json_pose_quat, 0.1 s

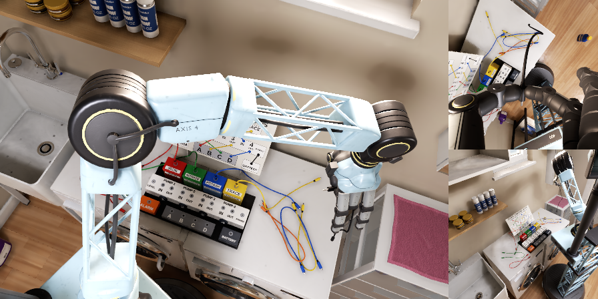R 621 -196 616, 1 -1 -100, -65 -76 0, 3, tips 0 -15 159, 30 96 176, 0 11 161, -30 95 176. Base. Camera 169 -161 1401, 39 28 -88, 64 -76 5
{"arm": {"position": [0.621, -0.196, 0.616], "rotation": [0.002, 0.938, -0.348, 0.005], "gripper": 0.003, "thumb": [0.000, -0.015, 0.159], "index": [0.030, 0.096, 0.176], "middle": [0.000, 0.011, 0.161], "ring": [-0.030, 0.095, 0.176]}, "base": [0.000, 0.000, 0.000]}

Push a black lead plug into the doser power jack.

{"arm": {"position": [0.621, -0.196, 0.617], "rotation": [0.002, 0.937, -0.349, 0.005], "gripper": 0.000, "thumb": [0.000, 0.000, 0.148], "index": [0.030, 0.095, 0.176], "middle": [0.000, -0.013, 0.145]}}
